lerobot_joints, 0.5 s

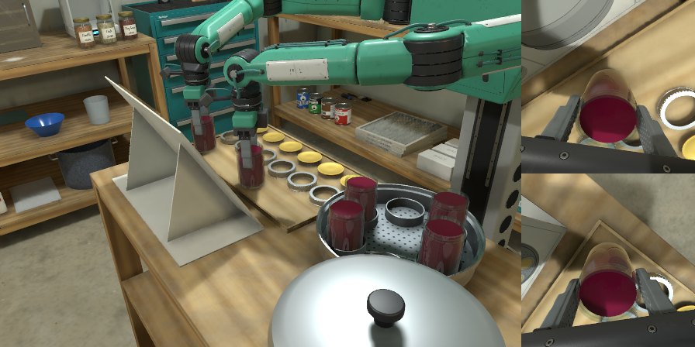R joints 95 53 -106 81 -85 78 -111, 664 -412 861, 0 0 -100, -68 -74 0, 65. L joints 88 -13 -97 47 92 -84 18, 664 -166 861, 1 1 -100, -67 -74 -1, 65. Torso joints 570. Base. Camera 1136 624 1326, -47 -74 -49, -83 56 -5
{"right_j1.pos": 94.6, "right_j2.pos": 52.7, "right_j3.pos": -106.0, "right_j4.pos": 80.6, "right_j5.pos": -85.2, "right_j6.pos": 78.4, "right_j7.pos": -110.5, "right_grip.pos": 59, "left_j1.pos": 87.7, "left_j2.pos": -12.6, "left_j3.pos": -96.9, "left_j4.pos": 47.4, "left_j5.pos": 91.8, "left_j6.pos": -83.6, "left_j7.pos": 17.8, "left_grip.pos": 59, "t1.pos": 570.3, "forward.pos": 0.0, "left.pos": 0.0, "turn_left.pos": 0.0}

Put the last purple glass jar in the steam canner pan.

{"right_j1.pos": 97.7, "right_j2.pos": 52.4, "right_j3.pos": -104.9, "right_j4.pos": 85.0, "right_j5.pos": -84.7, "right_j6.pos": 81.7, "right_j7.pos": -105.9, "right_grip.pos": 51, "left_j1.pos": 90.5, "left_j2.pos": -8.3, "left_j3.pos": -95.4, "left_j4.pos": 53.6, "left_j5.pos": 92.8, "left_j6.pos": -85.7, "left_j7.pos": 19.5, "left_grip.pos": 51, "t1.pos": 573.4, "forward.pos": 0.0, "left.pos": 0.0, "turn_left.pos": 0.0}
